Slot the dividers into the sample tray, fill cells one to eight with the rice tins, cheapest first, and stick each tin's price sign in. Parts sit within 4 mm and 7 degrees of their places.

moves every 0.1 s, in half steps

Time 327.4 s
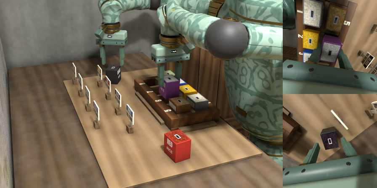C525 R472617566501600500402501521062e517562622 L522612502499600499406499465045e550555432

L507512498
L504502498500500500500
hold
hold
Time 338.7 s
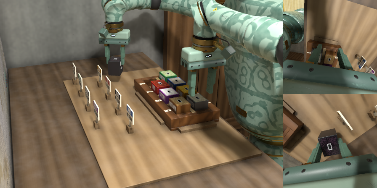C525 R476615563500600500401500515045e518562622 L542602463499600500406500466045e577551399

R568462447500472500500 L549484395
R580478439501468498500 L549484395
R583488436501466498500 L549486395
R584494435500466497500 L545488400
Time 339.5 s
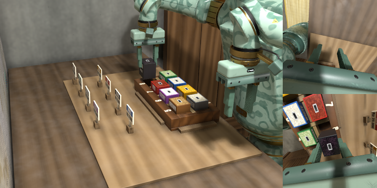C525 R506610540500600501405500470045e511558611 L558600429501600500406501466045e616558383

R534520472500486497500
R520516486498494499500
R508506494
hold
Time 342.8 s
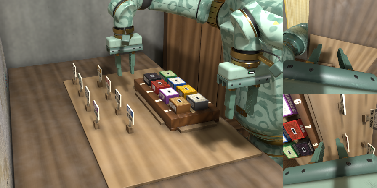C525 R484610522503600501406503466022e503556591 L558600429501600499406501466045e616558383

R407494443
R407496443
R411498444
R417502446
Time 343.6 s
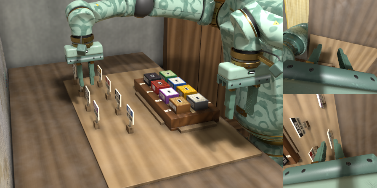C525 R455612504502600501406502466022e503557558 L558600429501600499406501466045e616558383

hold
R504500498500500503500
hold
R503508500
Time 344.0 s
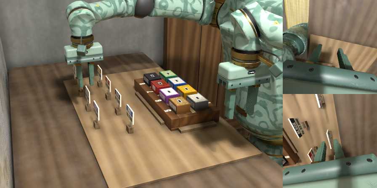C525 R455612504501600501406501466022e503557558 L558600429501600499406501466045e616558383

R503518503500500503500
R503528503
R504534501
R504534498
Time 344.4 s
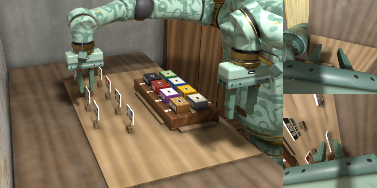C525 R455618504500600501406500466022e502559559 L558600429501600499406501466045e616558383

R504528498
R504518501
R504508501
hold
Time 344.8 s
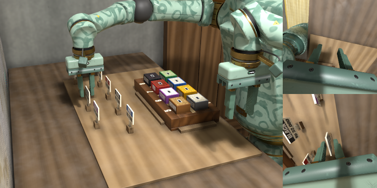C525 R455621505500600501406500466022e502562560 L558600429501600499406501466045e616558383

hold
R504500498499500502478
hold
hold
hold
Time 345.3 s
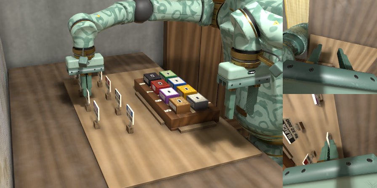C525 R455621504499600500406499466003e502562560 L558600429501600499406501466045e616558383

R504492498
R506476500
R506460500
R504450501
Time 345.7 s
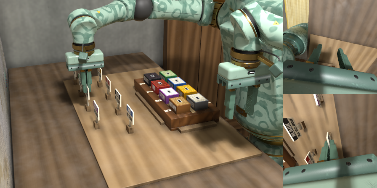C525 R455617505499600500406499466003e502559560 L558600429501600499406501466045e616558383

R510438498
R522422495
R549422492
R581444487
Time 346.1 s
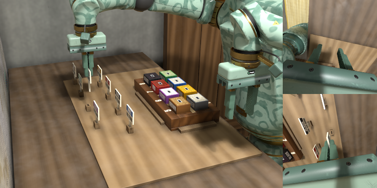C525 R459602504499600500406499466003e504550562 L558600429501600499406501466045e616558383

R604472483501500498500
R613492480
R616502480
R618504481501500498500e495512525
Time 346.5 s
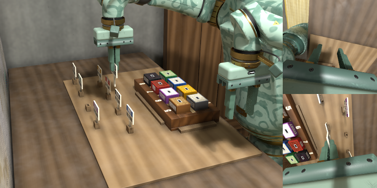C525 R481598501498600500406499466003e504547568 L558600429501600500406501466045e616558383

R619504480e494518516
R617504479
R617504479
R617506479
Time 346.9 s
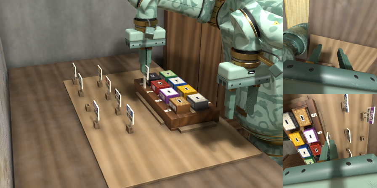C525 R505598497499600500406499466003e503548566 L558600429501600499406501466045e616558383

R617506479
R617504479
R615506479500498497500
R609508479
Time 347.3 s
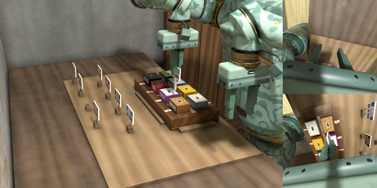C525 R529599494499600500406499466003e505549557 L558600429501600499406501466045e616558383

R592516481
R567524486
R539524491
R517514496
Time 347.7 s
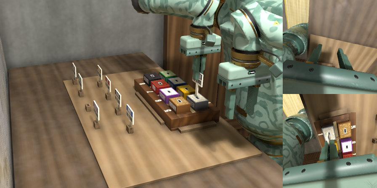C525 R543603491500600501406500465003e506552549 L558600429501600499406501466045e616558383

R507504498
hold
hold
R501502496
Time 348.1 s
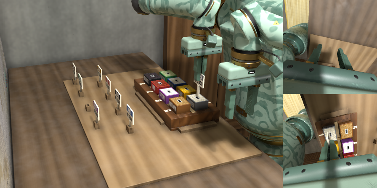C525 R543603491500600500406500465003e506552548 L558600429501600499406501466045e616558383

R501502493
R501508493
R501516496
R503526497
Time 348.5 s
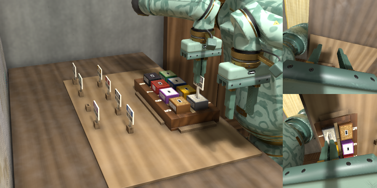C525 R543605491500600500406500465003e506553548 L558600429501600499406501466045e616558383

R504532498
R504530498
R501524498
R501514498
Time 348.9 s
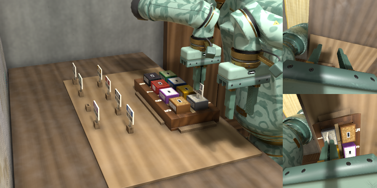C525 R543610491500600501406500465003e506557548 L558600429501600499406501466045e616558383

hold
hold
R503502497500500500514
hold
hold
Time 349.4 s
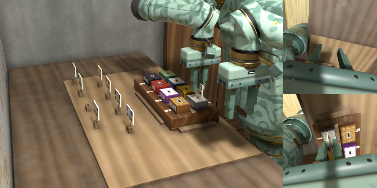C525 R543611491500600500406500465017e506557548 L558600429501600499406501466045e616558383

hold
R504492498
R503474500e491496529
R495458503
